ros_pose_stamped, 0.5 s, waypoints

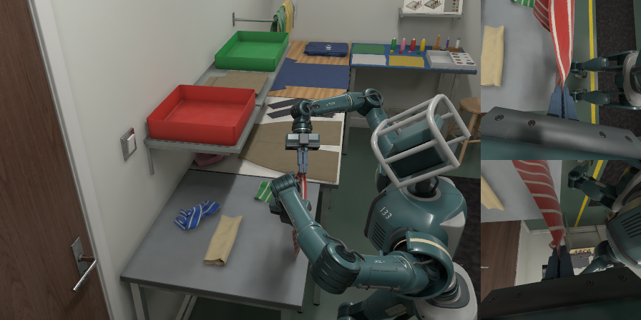R 379 -122 319, -13 69 -71, -97 -23 -3, 2. L 378 63 246, -10 -44 -89, -98 19 2, 2. Base. Camera 261 1128 1095, 22 -83 -51, -97 -24 -3
right_pose: {position: {x: 0.3795, y: -0.1216, z: 0.3193}, orientation: {x: -0.729, y: 0.570, z: 0.286, w: 0.247}}
right_gripper: {position: 0.0019}
left_pose: {position: {x: 0.3784, y: 0.0635, z: 0.2459}, orientation: {x: 0.621, y: -0.748, z: 0.142, w: 0.185}}
left_gripper: {position: 0.0019}
base: {forward: 0.0000, left: 0.0000, turn_left: 0.000}

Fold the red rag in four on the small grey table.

right_pose: {position: {x: 0.3547, y: -0.1116, z: 0.2928}, orientation: {x: -0.659, y: 0.615, z: 0.313, w: 0.299}}
right_gripper: {position: 0.0002}
left_pose: {position: {x: 0.3545, y: 0.0929, z: 0.2751}, orientation: {x: 0.679, y: -0.728, z: 0.081, w: 0.041}}
left_gripper: {position: 0.0000}
base: {forward: 0.0001, left: -0.0002, turn_left: 0.000}
